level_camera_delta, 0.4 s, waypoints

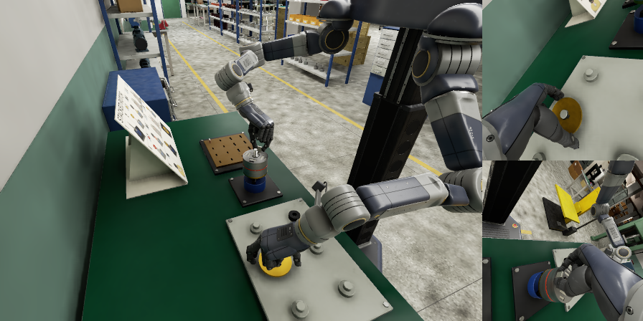R 55 423 679, -7 97 -21, 91 -2 -41, 5, tips 15 33 124, 16 62 125, 7 45 62, -10 43 56, -22 41 51. L 78 543 352, 1 100 0, 99 -1 -14, 92, tips 15 6 125, 24 -100 126, 6 -100 125, -10 -40 66, -21 -39 60. Base. Camera 564, -1 58 82, 100 1 0

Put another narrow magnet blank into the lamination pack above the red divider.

R500500500500500500511t501490500i499505500m500499506r500498505l500498505 L500500500500500500500t500500500i500500500m500500500r500500500l499500500 B500500500
